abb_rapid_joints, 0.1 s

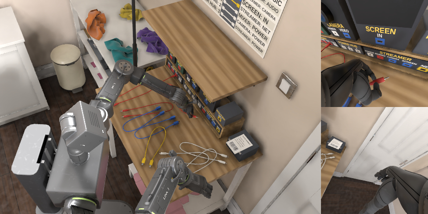R joints 144 30 -117 115 96 -67 81, 470 -63 339, 0 0 -100, 100 0 0, 81, tips 13 -10 103, 18 89 104, 3 90 105, -11 90 102, -24 88 86. L joints 91 82 -109 99 63 -55 117, 511 469 66, 34 -41 -85, -24 -91 34, 2, tips 15 -28 91, 16 -46 92, 6 -38 53, -9 -36 47, -18 -35 43. Torso joints 663. Base. Camera 316 -531 1395, 1 62 -78, 100 3 4
T_ROB_R: MoveAbsJ [143.5,29.6,-116.9,114.9,95.8,-67.4,80.7], vmax, fine, tool0;
T_ROB_R: g_MoveTo 80.6;
T_ROB_R: Set_thumb [12.6,-10.4,103.3];
T_ROB_R: Set_index [17.7,89.0,104.3];
T_ROB_R: Set_middle [3.3,89.6,105.3];
T_ROB_R: Set_ring [-10.5,89.9,102.2];
T_ROB_R: Set_little [-23.7,87.8,85.8];
T_ROB_L: MoveAbsJ [91.3,81.5,-109.2,99.0,62.7,-54.6,117.0], vmax, fine, tool0;
T_ROB_L: g_MoveTo 1.8;
T_ROB_L: Set_thumb [14.6,-27.6,90.7];
T_ROB_L: Set_index [15.6,-46.1,91.6];
T_ROB_L: Set_middle [5.6,-37.9,52.8];
T_ROB_L: Set_ring [-9.0,-36.0,47.1];
T_ROB_L: Set_little [-18.3,-35.0,42.9];
Set_torso [663.1];
Set_base [0.0,0.0,0.0];

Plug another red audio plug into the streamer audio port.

T_ROB_L: MoveAbsJ [91.5,80.2,-108.6,97.8,65.0,-60.2,127.4], vmax, fine, tool0;
T_ROB_L: g_MoveTo 0.0;
T_ROB_L: Set_thumb [14.9,-33.0,88.3];
T_ROB_L: Set_index [16.4,-41.9,89.4];
T_ROB_L: Set_middle [5.6,-38.0,52.7];
T_ROB_L: Set_ring [-9.1,-36.2,46.8];
T_ROB_L: Set_little [-17.7,-34.2,43.5];
Set_base [-0.1,0.1,0.0];
